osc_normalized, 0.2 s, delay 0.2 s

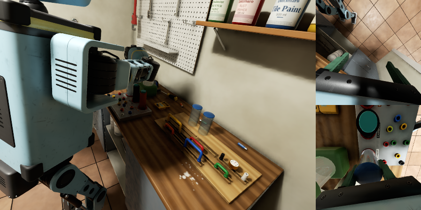R 549 -11 131, 0 0 -100, -94 35 0, 58. L 253 447 198, 0 -1 -100, 0 100 -1, 110. Base. Camera -287 -562 538, 81 31 -50, 42 -90 12

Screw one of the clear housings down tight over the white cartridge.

[-0.002, -0.004, 0.027, 0.008, 0.007, 0.211, -0.33, 0.000, 0.000, 0.000, 0.000, 0.000, 0.000, -1.00, 0.000, 0.000, 0.000]
